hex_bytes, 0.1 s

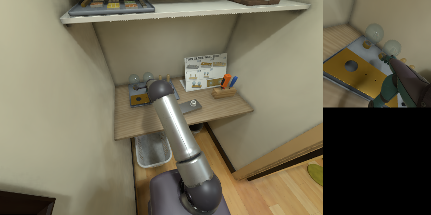R -106 694 752, -2 100 6, -23 -6 97, 96, tips 15 -35 108, 21 128 109, 4 129 110, -13 129 106, -30 124 85. Base. Camera 1613, 0 75 66, 100 0 0

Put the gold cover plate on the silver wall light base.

80380281981C8047FF000800800800800800800800800800800800800800800800800800800
